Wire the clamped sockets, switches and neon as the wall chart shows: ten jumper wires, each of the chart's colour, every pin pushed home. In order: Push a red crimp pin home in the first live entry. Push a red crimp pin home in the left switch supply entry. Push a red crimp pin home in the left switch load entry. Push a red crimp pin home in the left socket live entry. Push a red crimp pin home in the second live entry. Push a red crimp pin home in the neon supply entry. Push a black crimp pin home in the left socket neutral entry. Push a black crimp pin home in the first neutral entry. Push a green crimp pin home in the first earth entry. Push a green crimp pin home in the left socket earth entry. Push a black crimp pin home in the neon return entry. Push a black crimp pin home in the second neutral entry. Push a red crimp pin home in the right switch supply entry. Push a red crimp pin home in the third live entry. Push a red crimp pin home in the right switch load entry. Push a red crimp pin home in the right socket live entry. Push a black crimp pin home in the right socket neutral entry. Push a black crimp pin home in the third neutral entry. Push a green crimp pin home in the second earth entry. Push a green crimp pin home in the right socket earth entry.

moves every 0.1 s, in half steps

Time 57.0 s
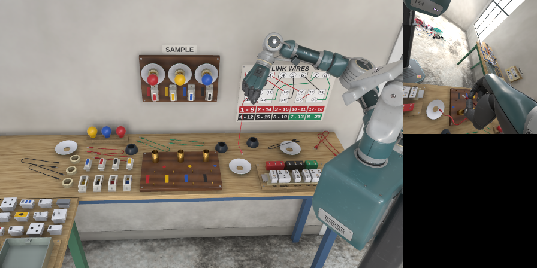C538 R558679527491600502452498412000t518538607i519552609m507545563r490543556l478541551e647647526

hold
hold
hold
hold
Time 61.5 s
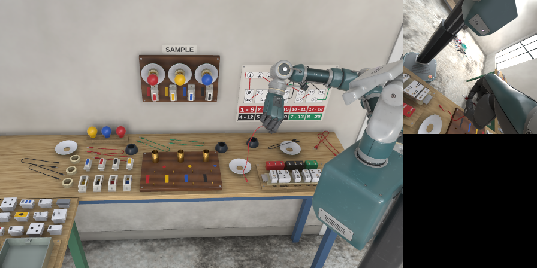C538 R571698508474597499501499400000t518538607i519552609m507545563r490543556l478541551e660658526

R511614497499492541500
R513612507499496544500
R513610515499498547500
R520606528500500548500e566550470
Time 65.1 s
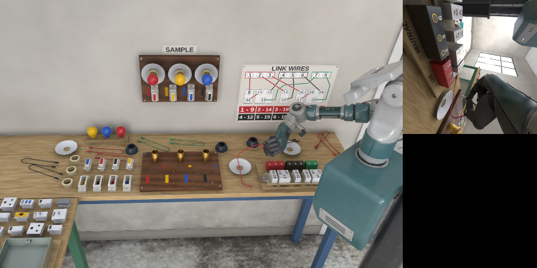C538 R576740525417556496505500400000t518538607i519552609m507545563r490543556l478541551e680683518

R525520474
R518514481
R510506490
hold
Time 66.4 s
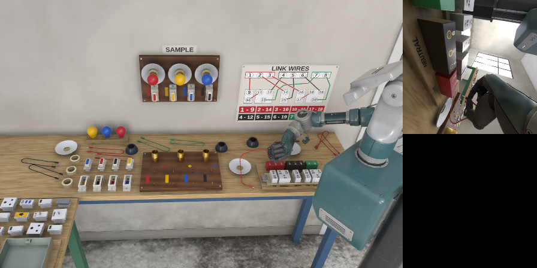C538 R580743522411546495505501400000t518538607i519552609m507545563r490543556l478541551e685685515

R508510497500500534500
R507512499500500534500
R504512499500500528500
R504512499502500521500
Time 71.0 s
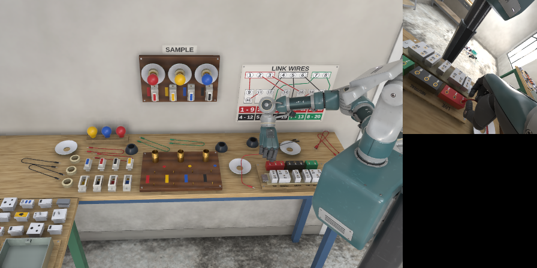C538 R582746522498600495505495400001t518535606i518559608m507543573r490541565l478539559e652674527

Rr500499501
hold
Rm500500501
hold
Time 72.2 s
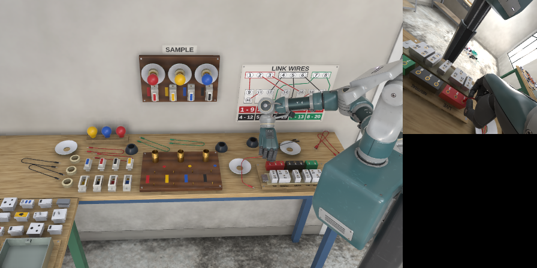C538 R583748522500600494505494400000t518539606i519555608m506543574r490540566l478539559e651675527

Rt500503500i501495499
Ri500495499
R500502497t499503500i500495499
R500506497t500504497i500495497
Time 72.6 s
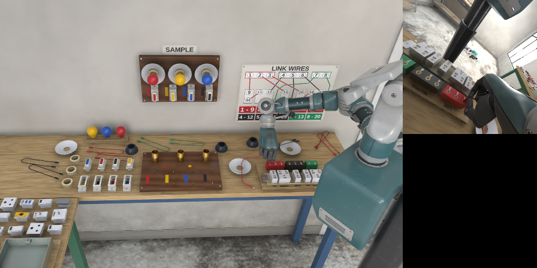C538 R583748523500600494505494400000t518540607i519552608m506544574r490540566l478539559e651675527

R500514497t502515491i503486490m500500497r500501498l500500498
R500520497t504523483i506478482r500500497l501500497
R500524497t504526480i506476479m500500497r500500497
R501524499m500500497r500500497l501501498
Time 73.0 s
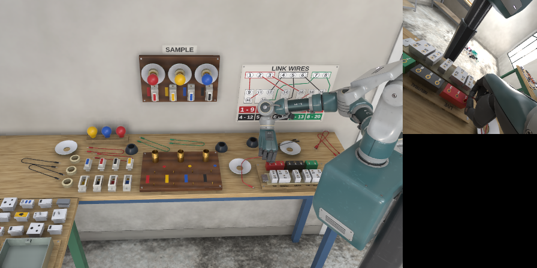C538 R582750522500600494505494400000t518541605i519552607m506544571r490540563l479539556e650676527

R501522499i506476480m500500497r500500497l501501498
Rm500500497r500500497l500500498
Rm500500497r500500497l500500498
Rm500500497l500500498
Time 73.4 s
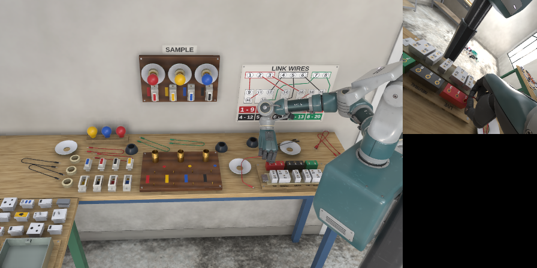C538 R582750522500600494505494400000t518541604i519552606m506544567r490540559l479540554e650676527

Rm500500497r500501497l500501498
Rm500500497l500501498
hold
Rm500501498r499501499l500501499
R503522500
Rr500501499
R503524500r500502499
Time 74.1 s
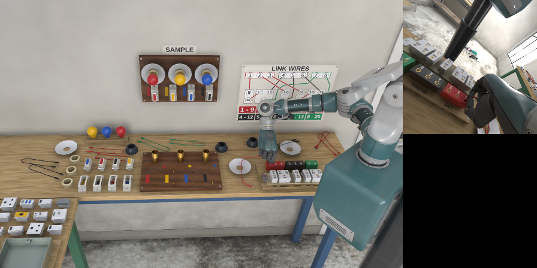C538 R582750522500600494505494400000t518542604i519553606m506545563r490542557l478542551e650676527

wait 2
R501512499t505524482
R501500499
R501494499
R503492497
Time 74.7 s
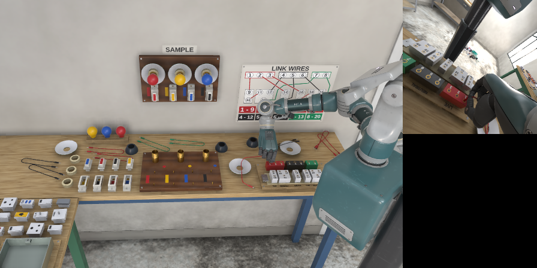C538 R582749523500600494505494400000t518542605i519553607m506545563r490543556l478542551e650676527

R501494496
Ri506475479
Rt505525479
hold
hold
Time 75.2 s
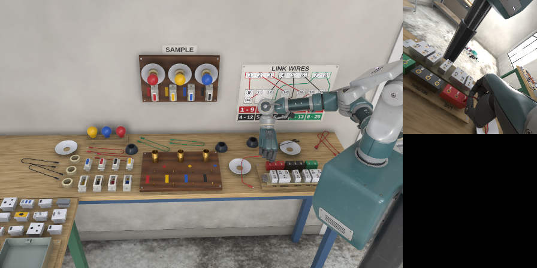C538 R583748523500600494505494400000t518542606i519552608m506545563r490543556l478542551e651675527

Rt503518486i504482485m500500502r500499502l500499501
Rt501504496i501496495m500499504r500499504l500499503
Rt500493500i499507499m500499509r500497507l501497506
Rt500491501i499509500m500499506r500498507l501498507
Rt500490502i499509501m500500503r500499505
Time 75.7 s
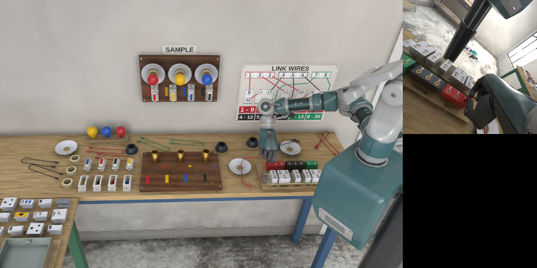C538 R583749523500600494505494400000t518537606i518558607m506543570r490540563l479539557e651675527

Rt500495501m500500503
Rt500499500i500501500r500500502
R500496497i500499500
R497478494m500500503
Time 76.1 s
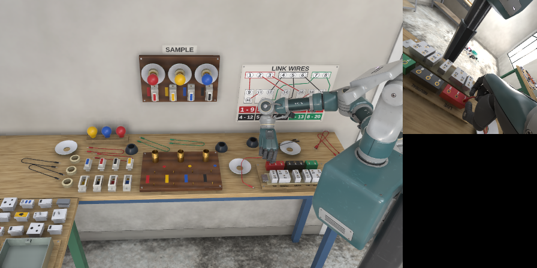C538 R583748523500600494505494400006t518532607i518562608m506543573r490540566l479539559e651675527

R491458489500504503500
R473448476500516508500m500500501
R453450459499528516500
R435466441497538523500e524494498
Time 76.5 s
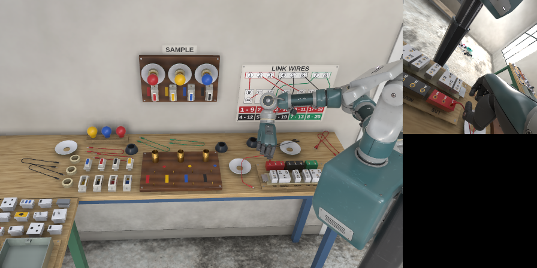C538 R577739518493600494495494400005t518532606i518562608m506543575r490540566l479539559e654672527

R422486431499544527500
R419516428502546527500
R425542434504544527500
R443560449503534523500
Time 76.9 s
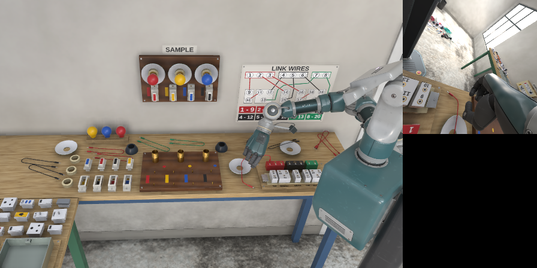C538 R560741505475597501465491407005t518533606i518562608m506543575r490540566l479539559e657675526

R462566465502524516500
R479558479503514508500
R491544489501506504500
R497522494
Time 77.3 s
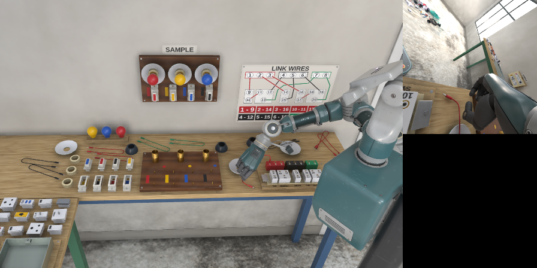C538 R554752500468595505455489411005t518533606i518562608m506543575r490540566l479539559e655681525

hold
hold
hold
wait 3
R503506497497496492500t500498500i500501500
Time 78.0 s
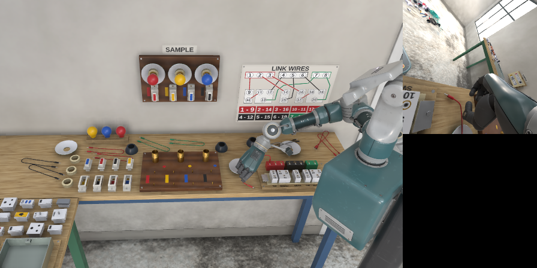C538 R555754500468595505455489411005t518532606i518562608m506543575r490540566l479539559e655682525

R507512496491490483500
R510518496489486475500t500499500
R511524494487484468500
R511530494487482465500
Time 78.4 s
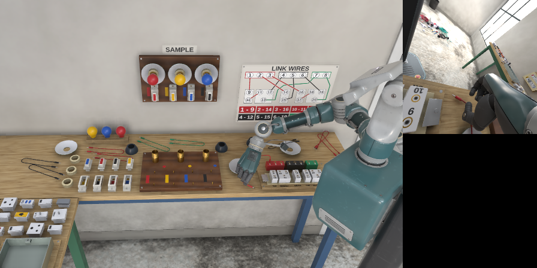C538 R558758499488599494462489408007t518531606i518562608m506543575r490540566l479539559e647683525

R511534494487482468500
R510530496491486475500
R507524496496492484500
R504518496497496492500
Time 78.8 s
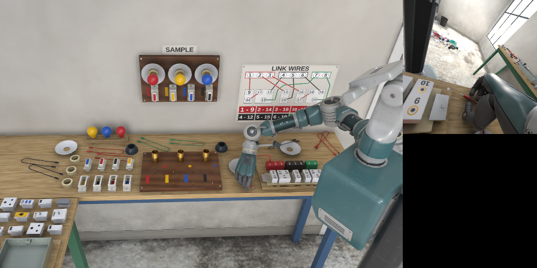C538 R560764498504599487469489406007t518531606i518562608m506543575r490540566l479539559e637686524

R503514497
hold
Rt500499501
hold
Rt500498502
Rt500501502i500497500
R500502494t500504502i500495500
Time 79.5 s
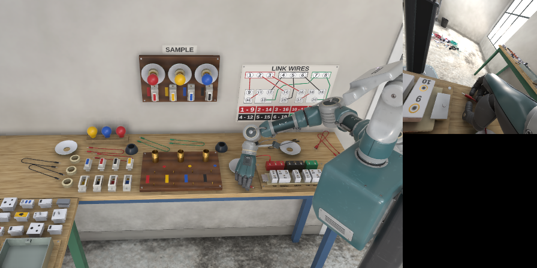C538 R560765498505599487469489406006t518532605i518562608m506543575r490540566l479539559e636686524

R500498494t500504501i500495500
Ri501495500
Rt500502500i501495500
Ri501495500
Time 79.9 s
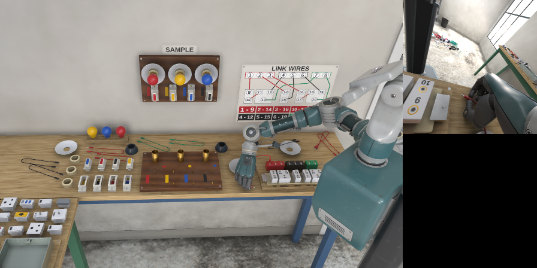C538 R560765498505599487469489405000t518536606i519556608m506543575r490540566l479539559e636686524

Rt500498500i500499499
Rt501508495i501491494m500500498r500500498l500500499
Rt503519487i504483486m500500497r500500497l500500498
Rt504526481i506477480m500500497r500500497l501500497
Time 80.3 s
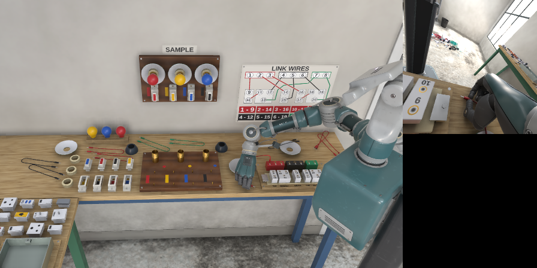C538 R560765498505599487469489406000t518537605i519552606m507543573r490540565l479539558e636686524

R500498497i506477481m500500497r500500497
R500494497i506477482m500500497r500500497l501501497
R500490497t504525482m500500497r500500497
R500482497t504526481i506476480m500500497r500500497l500500498
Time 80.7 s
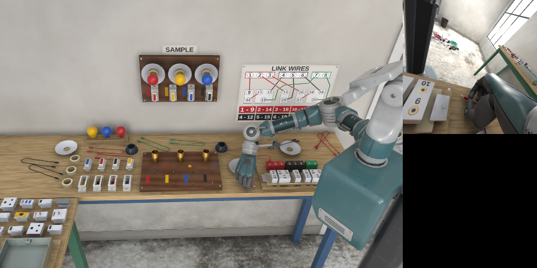C538 R560764498505599487469489406000t518538606i519552607m507543569r490540561l479540555e636686524

R500474497m500500497r500501497l500500498
R500470497
R500472497t504527480i506475479m500500497r500501498l500501498
R500482497
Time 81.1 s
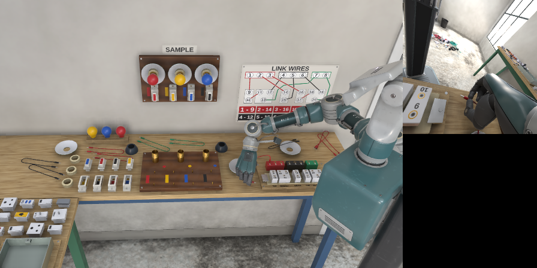C538 R560759498505599487469489406000t518538606i519552607m507543566r490541558l479540553e637683525

hold
Rt505526479i506475477m500501498r499501499l500501499
hold
hold
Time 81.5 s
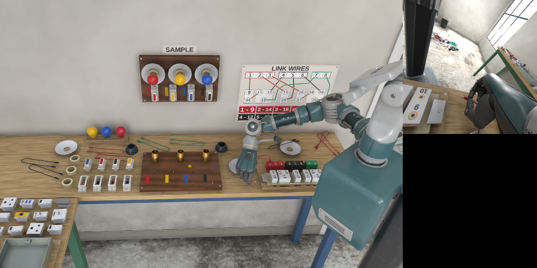C538 R560757498505599487469489406000t517539606i519552608m507544563r490542557l478541551e637683525

R500478497501500501500m500501500r500501499l500501500
R504454499501502504500
R507430501504506510500
R514418503507510516500
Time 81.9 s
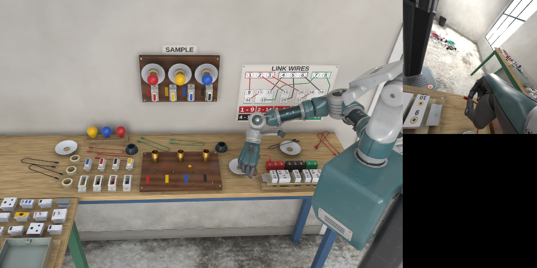C538 R561747499500599489467489406000t517539606i519552608m507545563r490543556l478542551e642678526

R524410507514518525500e591448505
R535418512520524537500
R543442517527528544500
R545470517530528546500
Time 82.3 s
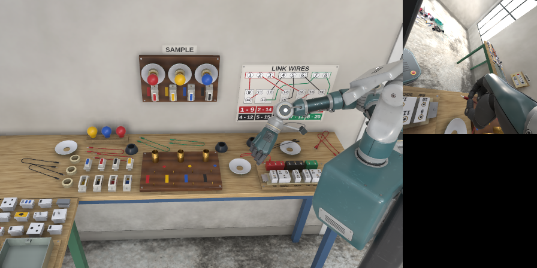C538 R568732503473596508453494412000t517539606i519552608m507545563r490543556l478542551e665669525

R544490515531528545500
R540502514533528541500
R533508512530524535500
R527510510527518530500
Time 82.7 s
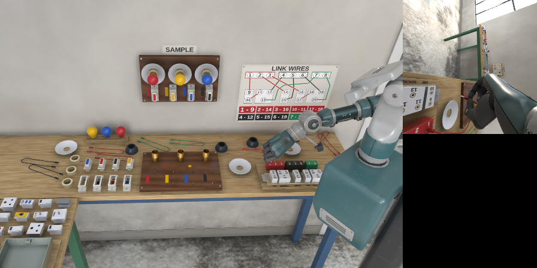C538 R575732508451580535438497421000t517539606i519552608m507545563r490543556l478542551e688669516

R526514508526516525500
R520518506521514521500
R517520503517510514500
R513522501514508511500
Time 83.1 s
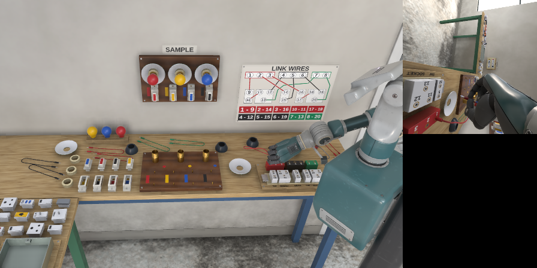C538 R579735510445567550432498427000t517539606i519552608m507545563r490543556l478542551e696671510

R511522503514508511500
R510522501514508511500
R508520500511506508500e521534476
R507518499509504506500e515536476
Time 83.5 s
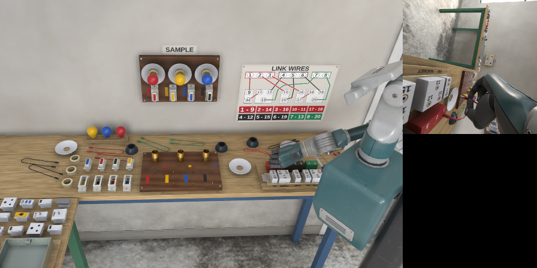C538 R581740511443559558428499431000t517539606i519552608m507545563r490543556l478542551e700678506

R506518500507502504500e517540472
R504514501506502503500
hold
hold
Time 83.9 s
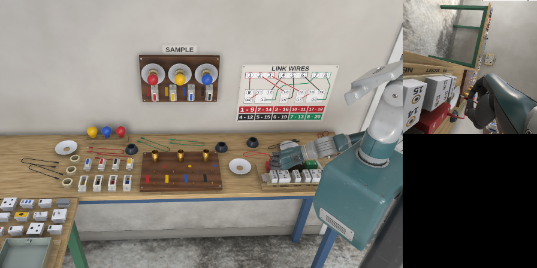C538 R582742512443556560427500432000t517539606i519552608m507545563r490543556l478542551e703684502

hold
hold
hold
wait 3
R500500494506500506500
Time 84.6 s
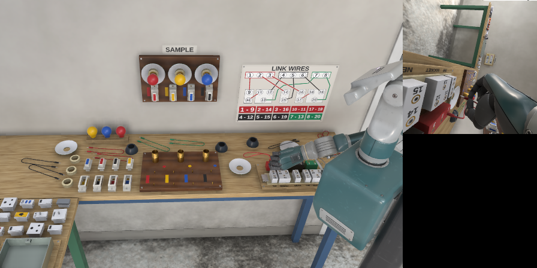C538 R582742512443556560427500432000t517539606i519552608m507545563r490543556l478542551e703684502

R500502494510500510500
R501504490514500514500
R501504493520500520500
R504508493523500522500
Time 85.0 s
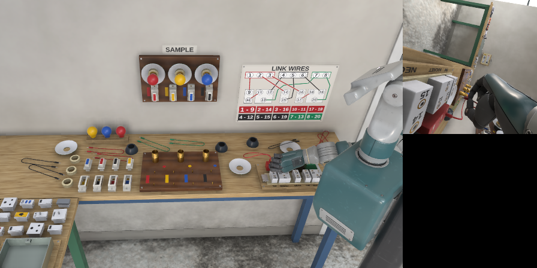C538 R582742511438544565427499431000t517539606i519552608m507545563r490543556l478542551e707695492

R506512494526500522500
R506512494524502521500
R504512496519502518500
R501512496513500513500
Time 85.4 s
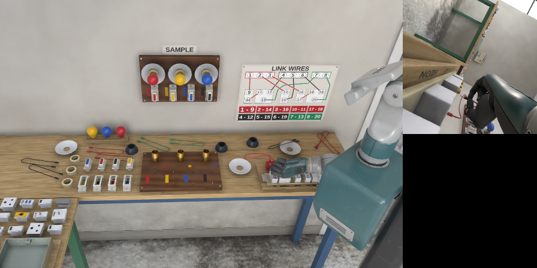C538 R583744511434525571427499432000t517539606i519552608m507545563r490543556l478542551e709707478

R500512497507500507500
R500508497
R500504497501500501500
hold
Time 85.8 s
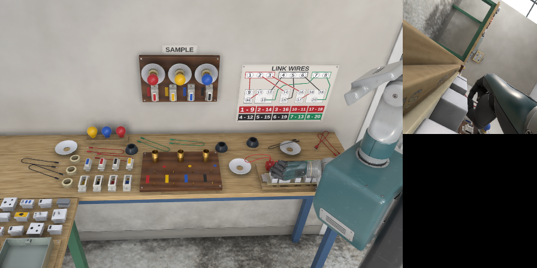C538 R584746511433518572427499432000t517539606i519552608m507545563r490543556l478542551e709709475

hold
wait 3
R497500500
hold
hold
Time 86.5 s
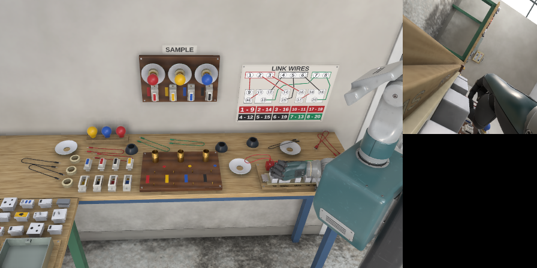C538 R583746511433518572427499432000t517539606i519552608m507545563r490543556l478542551e709709475

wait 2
R500504497
R500508497
R499510499e499496507
hold
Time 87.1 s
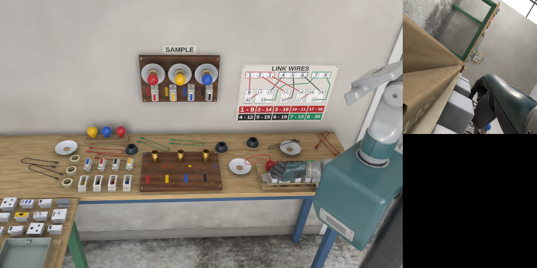C538 R583747511433518572427498432000t517539606i519552608m507545563r490543556l478542551e708709476

hold
hold
R500504497
hold
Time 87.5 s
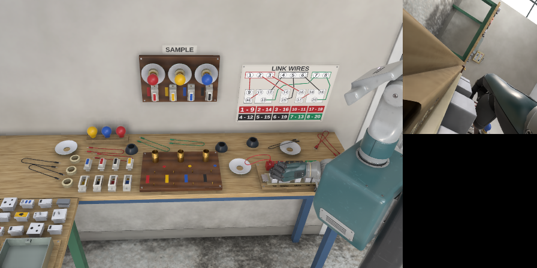C538 R583747511433518572427499432000t516539606i519552608m507545563r490543556l478542551e708709476

R500504497
hold
hold
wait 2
R499504499
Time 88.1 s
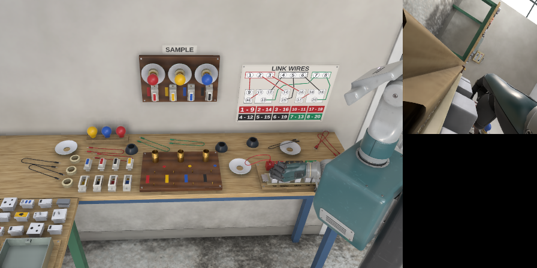C538 R583748511433518572427499432000t516539606i519552608m507545563r490543556l478542551e708709476

R499508499e500496508
R499510499e500496508
Re500496506
hold
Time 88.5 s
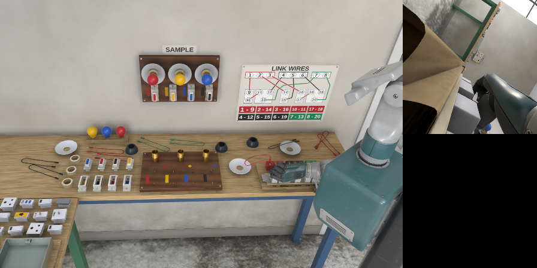C538 R583748511433518572427498432000t516540606i519552608m507545563r490543556l478542551e708709477

hold
hold
R501504499t506524482i506476480m500500501l500499500
R501502499497500497500t504514491i503487490m500499505r500499502l501498503
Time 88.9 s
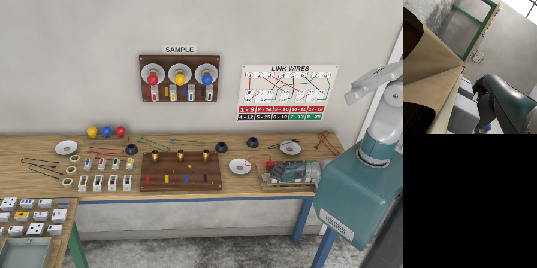C538 R583748511433518572427499432000t516539606i519552608m507545563r490543556l478542551e708709477

R500498500490500490500t502501498i500501497m500498508r500498507l501498506
R500496500479500482500t502496500i499506499m500499505r500498509l501498507
R500492500469500472500i499506500
R497488500462500465500t501496501i499505501m499500502r500499503e493450561
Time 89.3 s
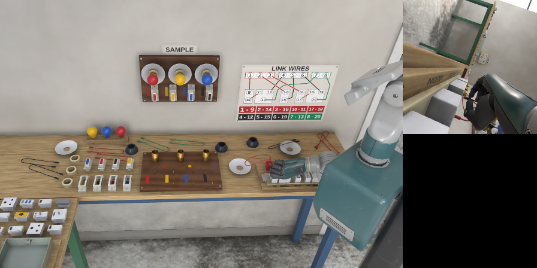C538 R584748511437540566427498432000t517536606i518558607m507544570r490540565l479539558e708703483

R496486499453498459500i500502501r500500501l500500501e481444574
R497488500449498455500t500500501i500499500m500500502r500500501l500500501e469448577
R500490503446500452500t500501500i500499500m500500502e461468565
R499492501444500451500t500501500m500500502e449498551
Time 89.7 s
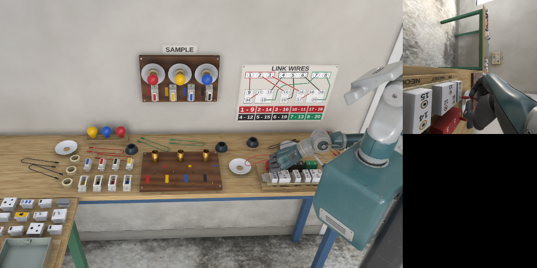C538 R584747511457579543426496432001t518535607i518559608m506543572r490540566l478539559e702695497

R497492500446498452500m500500502
R494492500447496454500
R497494500452496458500
R497496500459498465500
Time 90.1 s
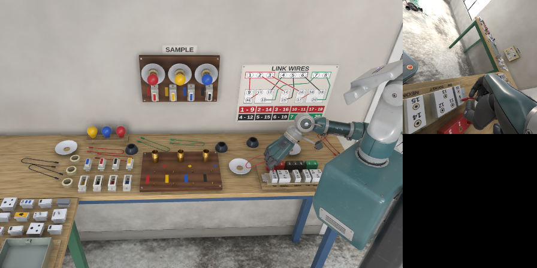C538 R584747510482597513427495432001t518535607i518559608m506543574r490540566l478539559e688701506

R499498499470498473500
R499498499481498482500
R500498497490500490500
R500500497
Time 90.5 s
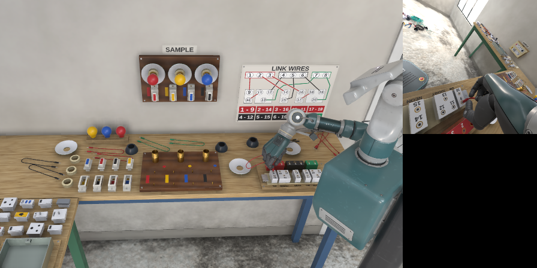C538 R585747510496600496427494432001t518536607i518559608m506543574r490540566l478539559e680703509

hold
hold
hold
Rm500501501
hold
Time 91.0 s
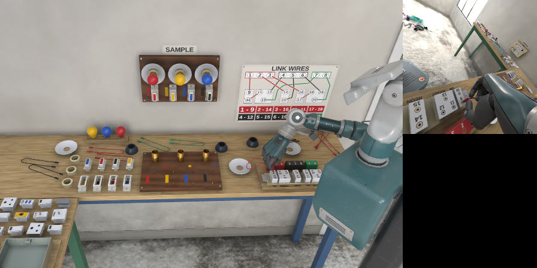C538 R585747510496600496427494432001t518536607i518559608m506544574r490540566l478539559e680703509

R500502497t500504500i501495500
R500506497
R501508499i501495500
Rt500503500i500495500
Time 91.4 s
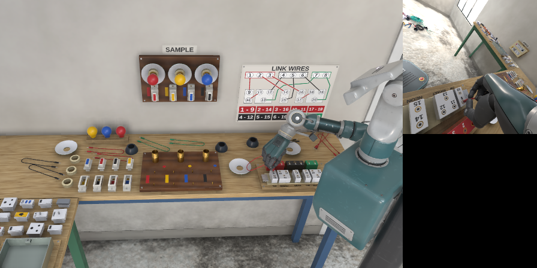C538 R585748510496600496427494432000t518539606i519554608m506544574r490540566l478539559e680704509

R500502497i500495499
Rt500503500i501495499
R500504497t500504497i501494496m500499499
R500506497t502515490i503485489m500499497r500500498l501500498
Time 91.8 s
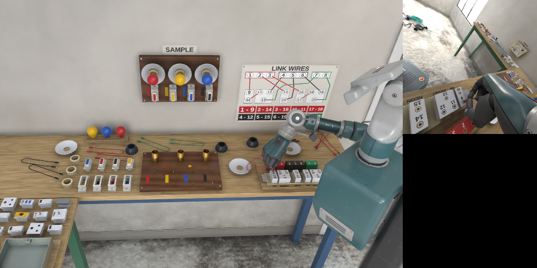C538 R585748510496600496427494432000t518539607i519553609m506544574r490540566l478539559e680704509

R500512497t504524481i506477480r500500497
R500516497t504526479i506476478m500500497r500500497l501501497
R501522499t504525480i506476479m500500497r500500497
R501526499t504525481i506477480m500500497r500500497l501500498
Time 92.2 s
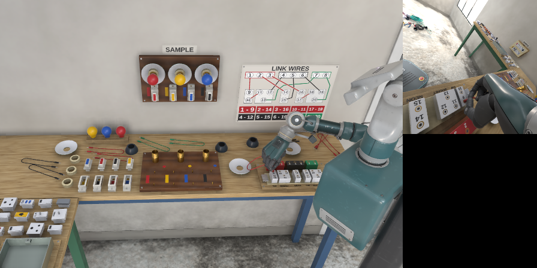C538 R584750510496600496427494432000t518541605i519552607m507544570r490540563l479540556e680704508

R501522499m500500497r500500497l500500498
Rm500500497r500500497l500500498
Rm500500497l500500498
Ri506477482m500500497r500501497l500501498
